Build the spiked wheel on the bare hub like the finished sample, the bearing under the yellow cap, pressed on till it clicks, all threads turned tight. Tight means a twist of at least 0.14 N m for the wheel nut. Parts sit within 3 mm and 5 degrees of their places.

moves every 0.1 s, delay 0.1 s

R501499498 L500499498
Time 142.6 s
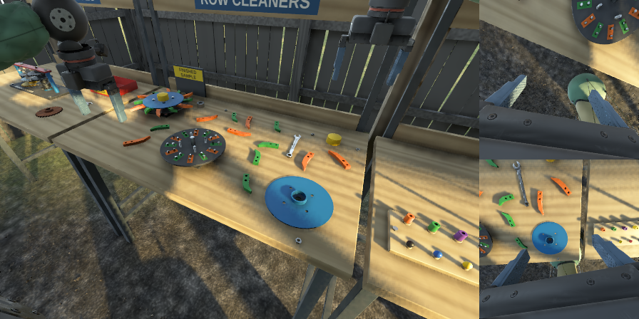C539 R568549384500600500595500468110e654511292 L406571381500600500595500468110e313547301

B500502500
L499498497 B501506499
B503512497
B505518495
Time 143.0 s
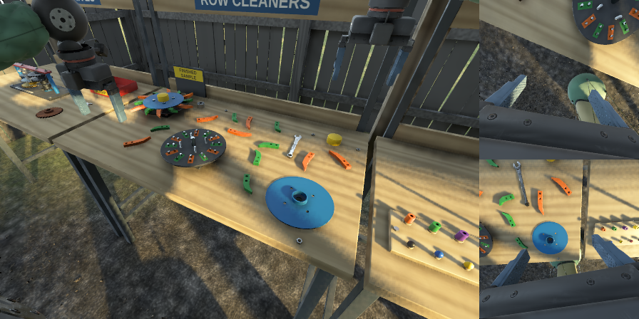C539 R568549384500600500595500468110e653511292 L406570381500600500595500468110e312547301

B506525494
B507530493
B508535492
B510540491
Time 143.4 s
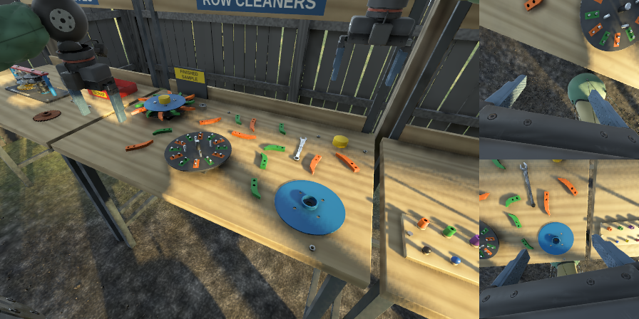C539 R568549384500600500595500468110e654511292 L405571381500600500595500468110e314548300

B511544490
L500499498 B511548490
B512550489
B513552488
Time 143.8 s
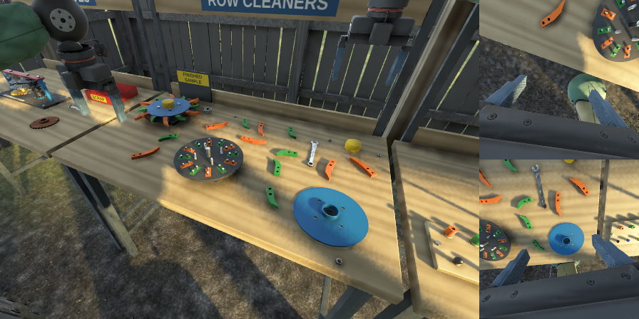C539 R568549384500600500595500468110e653511292 L406571381500600500595500468110e312547301

R502498498 B513555487
B513554488
B513553488
B512552488
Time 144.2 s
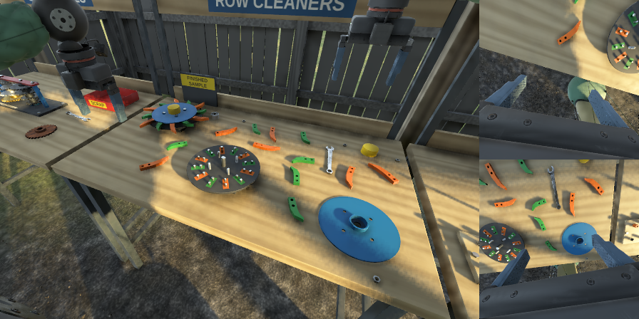C539 R568549384500600500595500468110e656511291 L406571381500600500595500468110e315547299

B512552488
B512550489
B512547489
B511544490
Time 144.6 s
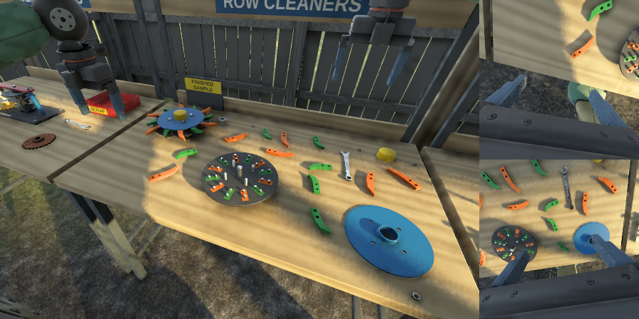C539 R568549384500600500595500468110e656511291 L406571380500600500595500468110e315546299

B509539492
B508534493
B507529493
B506523494
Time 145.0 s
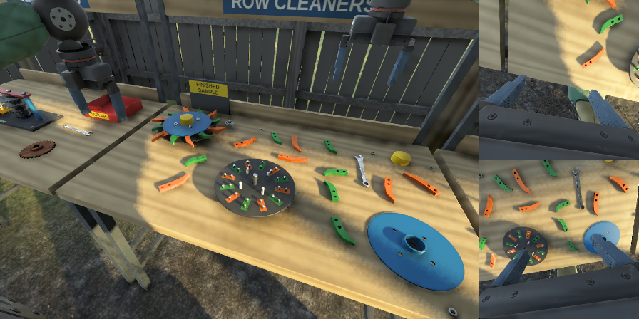C539 R569549383500600500595500468110e656511290 L406571380500600500595500468110e315546299

B504518496
B502511498
B501505499
hold
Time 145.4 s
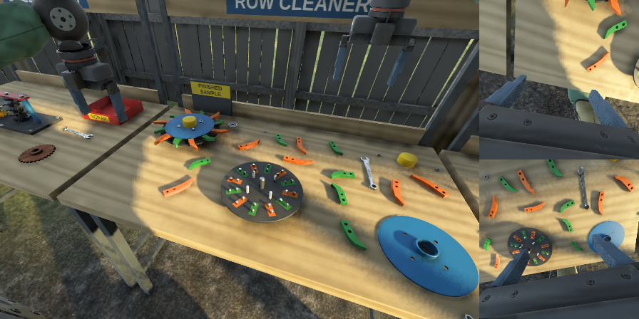C539 R569549383500600500595500468110e655511291 L406571380500600500595500468110e314546300

hold
hold
hold
hold
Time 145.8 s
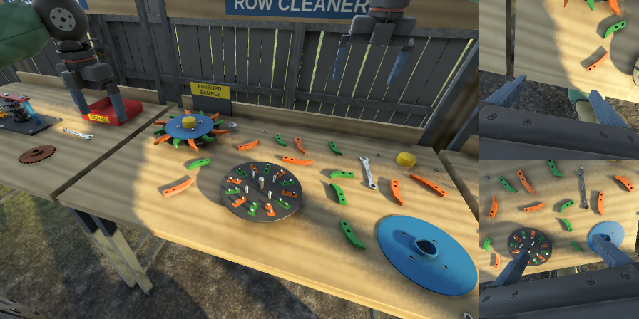C539 R568549383500600500595500468110e653511292 L406570380500600500595500468110e312546301

hold
hold
hold
R501499498
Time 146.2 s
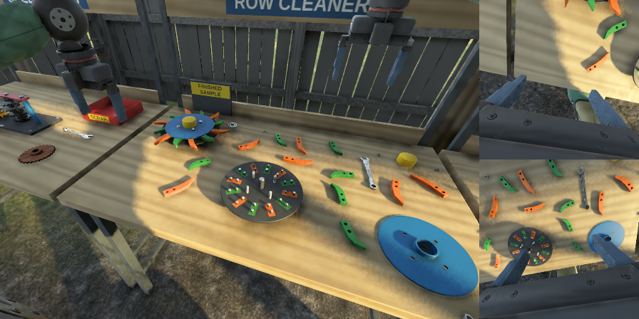C539 R568549384500600500595500468110e654511292 L406571380500600500595500468110e313546301

hold
L499500498
hold
L499501497500501500500e500489498
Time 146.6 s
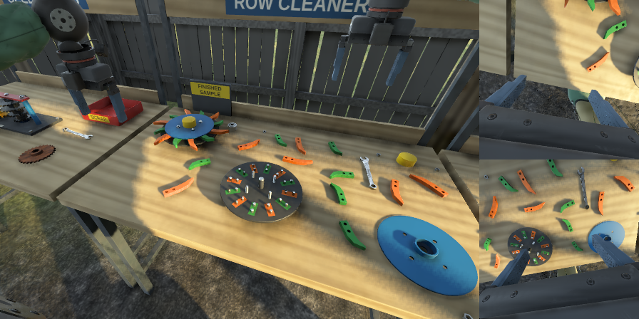C539 R568549384500600500595500468110e654511292 L406571381500600500595500468110e313547301

L500501496e500489498
L500501496500501499500e500492498
L500502496
L499503496500501500500
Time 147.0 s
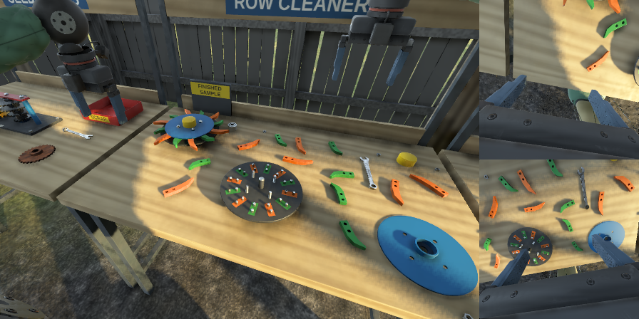C539 R568549384500600500595500468110e654511292 L406572380501600500594499467110e313548301

L499504496500502500500e499496498
L500504495500502499500e499490496
L500504495500502499500e499479493
L500504495500502500500e499487496
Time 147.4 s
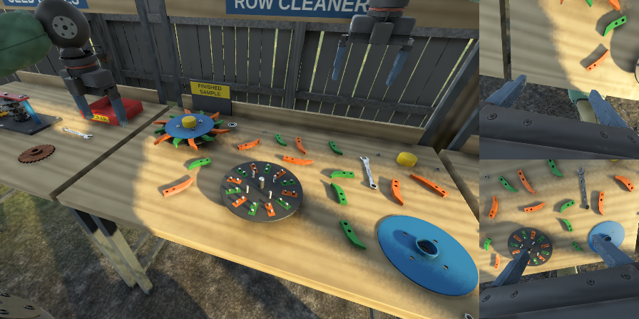C539 R568549384500600500595500468110e654511292 L407574380502600499594498465110e312550301

L501505494500502499500e501504502
L501507495500503498500e501513504
L501506496500503499500e501515505
L503506496500503499500e501525510
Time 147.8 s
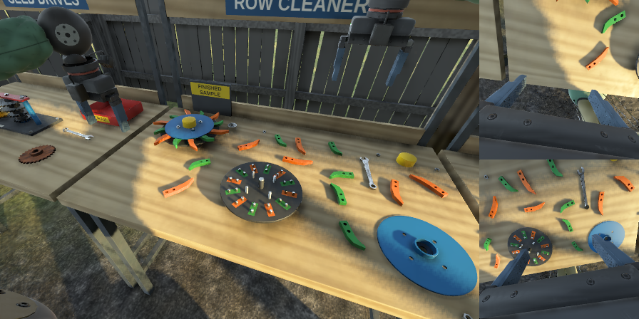C539 R568549384500600500595500468110e654512292 L407577379503600499592497461110e312545298

L505507496499504499500e504530512
L506506496500504499500e503526514
L506508495500504499500e503526512
L507506495500504499500e503527510
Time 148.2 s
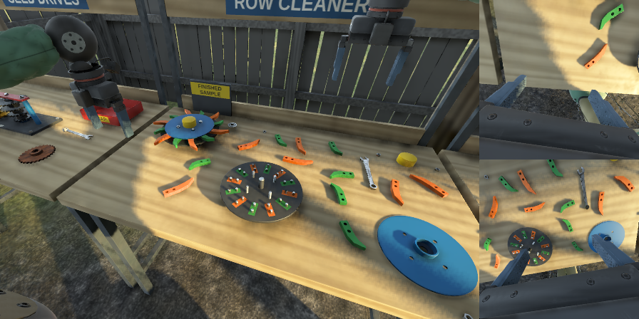C539 R568549384500600500595500468110e654511292 L410581378504600498590495456110e312549300

L507506496500504499500e504527511
L508507496500505499500e504525511
Re496501506 L509507496500505499500e505523513
L510506496500505499500e504523514
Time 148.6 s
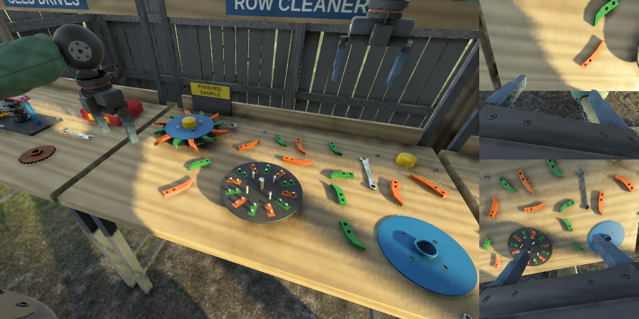C539 R568549384500600500595500468110e654512292 L413585377506600497586494450110e313554302

Re496503505 L512506496500506499500e506522515
L513506497500506499500e506519516
L513505497501506499500e506514515
L513505497501507500500e506512516
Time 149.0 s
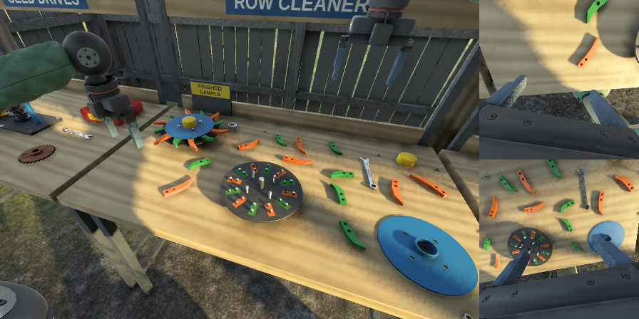C539 R568549384500600500595500468110e654511292 L418587376507600497582493443110e314558305

L512505496500506500500e507510515
L513504496500506500500e506509515
L513504497500506500500e506507515
L513503497501506500500e506506514
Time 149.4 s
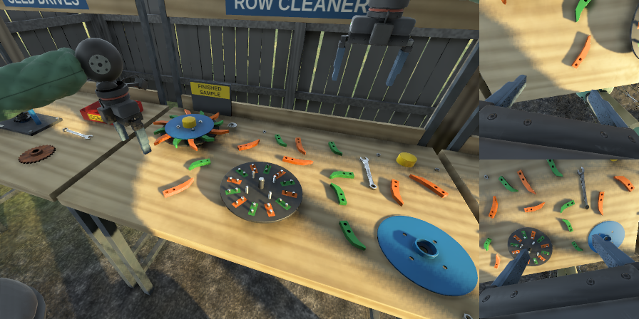C539 R568549384500600500595500468110e653511292 L423590375507600497576493435110e316561309

L513502497501506500500e508506515
L513502496501506500500e508505515
L512502496500506500500e507503514
L511501497500506500500e506501513
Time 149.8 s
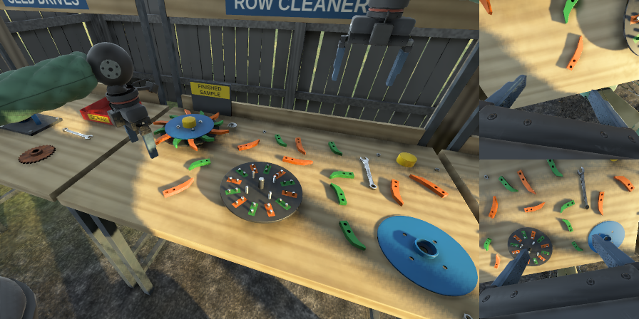C539 R568549384500600500595500468110e653511292 L428592375506600497571494429110e318562314

L511500497501505501500e509502515
L511501496501505501500e509502515
L511501496501505501500e508500514
L510500497501505501500e506500512
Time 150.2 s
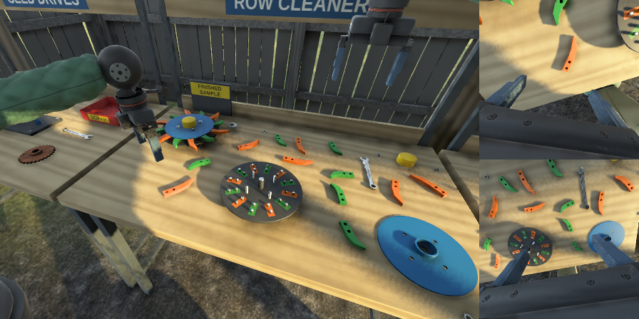C539 R568549383500600500595500468110e653511292 L433593373505600497564495423110e320562318

L509499497501505501500e506498512
L509500497501505501500e506499511
L508499497501504501500e506499511
L507500497500504501500e505498510
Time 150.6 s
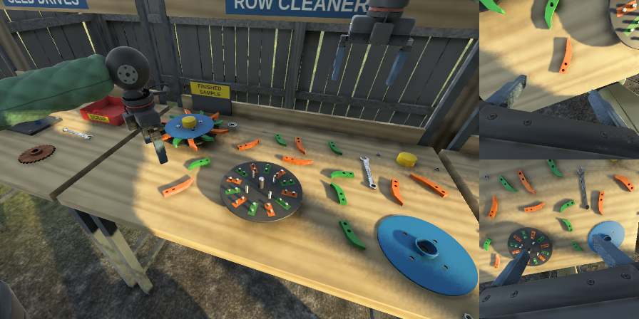C539 R568549383500600500595500468110e653511291 L437594373503600499558497419110e322561321

L506500497500504501500e504498509
L506499497501504501500e505497509
L505498497501503501500e505497509
L505499497500502501500e504498509
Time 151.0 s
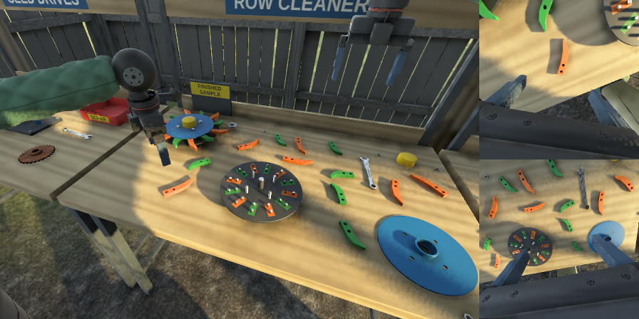C539 R568549383500600500595500468110e653511291 L439594372502600499553498415110e324559324

L504499497500502501500e505500508
L504498498501502501500e504500507
L503498498501502500500e503498506
Le503499505
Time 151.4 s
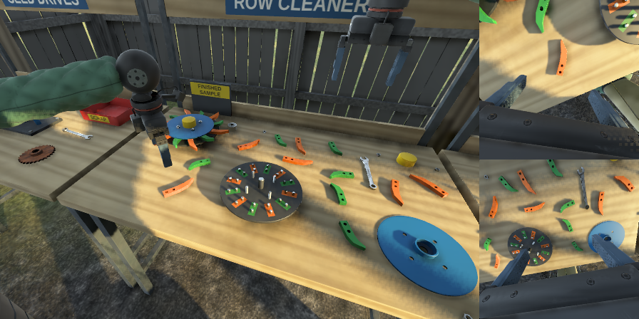C539 R568549383500600500595500468110e653511291 L441595372500600500551500414110e325558326

L502499498500501500500
L502499498500501501500
hold
hold
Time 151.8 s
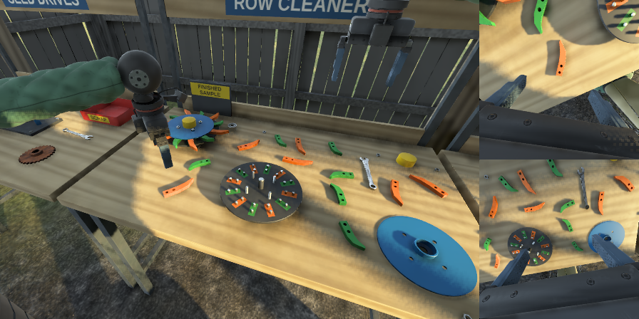C539 R568549383500600500595500468110e653511292 L441595371500600500549500413110e325558326

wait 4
L501497498
hold
hold
R506501500500503500460 L500506497500500500460
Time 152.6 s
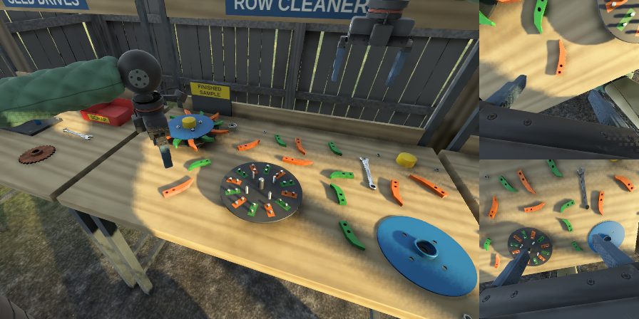C539 R568549383500600500595500468110e653511291 L441594371500600500549500413110e325557326

R513504502500507500460 L500515495501500500460
R518513504500512500460 L500529495501500500460
R520523504501516500460 L500540497500500499460
R519530504501518500460 L500547498500500500460e500509500
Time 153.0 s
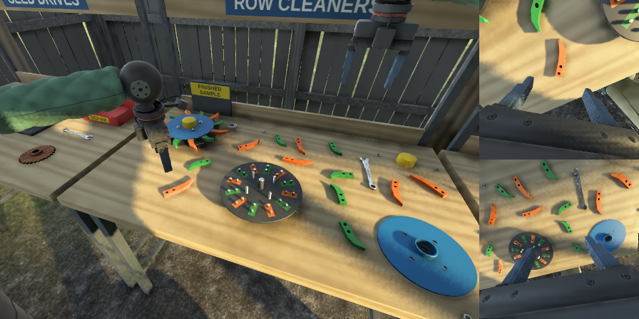C539 R572552385500600500591500459076e655513290 L441602370500600500549500413076e324559325

R515532503500519500462 L500544498500500500462e502507502
R512534502500519500500 L501533498
R510534501500519500500 L500521498
R510534501500519500500e503514503 L500510498
